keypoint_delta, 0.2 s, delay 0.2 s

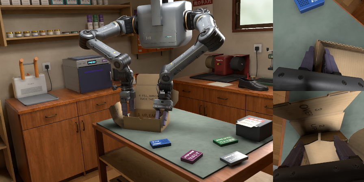R -77 438 1419, 0 100 -1, 40 1 92, 78. L 93 477 1297, -22 86 -46, -91 -2 41, 26. Base. Camera 1359, -2 22 97, 100 7 0

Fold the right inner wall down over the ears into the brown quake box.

R500507502500500503497501494 L503501499515501493487500506 B500500500
